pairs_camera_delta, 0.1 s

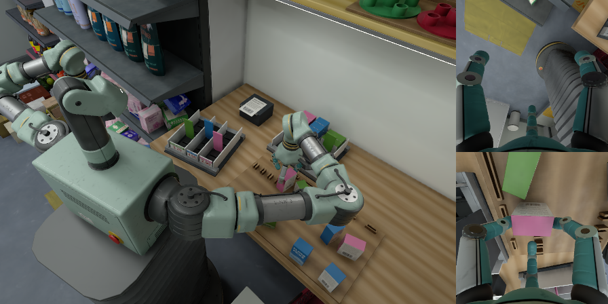R 209 75 1064, 0 66 75, -99 12 -11, 57, tips 0 -41 146, 33 23 146, -25 15 144. L -509 -151 1090, 0 66 75, 97 -17 15, 142, tips 0 82 147, 71 -41 147, -71 -41 147. Base. Camera 929, 1 -66 -75

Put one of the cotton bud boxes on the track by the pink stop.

R: position x=-4 y=-13 z=-12 rotation rx=+0.3 ry=-1.6 rz=-1.3 grip=-17 thumb thumb_x=+0 thumb_y=+11 thumb_z=-1 index index_x=-9 index_y=-11 index_z=-2 middle middle_x=+3 middle_y=-2 middle_z=+0 | L: position x=+0 y=+0 z=+0 thumb thumb_x=+0 thumb_y=+0 thumb_z=+0 | base forward=+0 left=+0 turn_left=+0.0
